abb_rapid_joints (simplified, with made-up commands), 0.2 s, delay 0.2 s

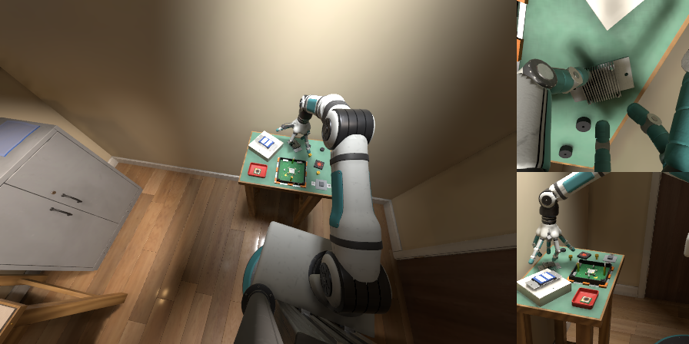R joints -17 60 64 3 53 39, 723 211 66, 3 5 -100, 92 -40 1, 58, tips 0 -37 147, 113 -37 129, 22 30 147, -22 29 147, -109 -35 133. Torso joints 704. Camera 8 209 834, 48 16 -86, 31 -95 0
MoveAbsJ [-16.8,59.9,64.4,2.9,52.9,38.6], v10, fine, tool0;
g_MoveTo 57.9;
Set_thumb [0.0,-37.4,147.0];
Set_index [113.3,-36.8,128.7];
Set_middle [21.7,29.8,146.8];
Set_ring [-21.9,29.4,146.7];
Set_little [-109.2,-35.0,132.6];
Set_torso [704.2];

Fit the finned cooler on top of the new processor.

MoveAbsJ [-16.7,60.8,63.8,2.9,52.3,38.7], v20, fine, tool0;
g_MoveTo 58.8;
Set_thumb [0.0,-38.0,146.7];
Set_index [112.7,-37.0,129.3];
Set_middle [21.5,30.3,147.3];
Set_ring [-22.2,29.6,146.8];
Set_little [-112.8,-36.3,129.0];
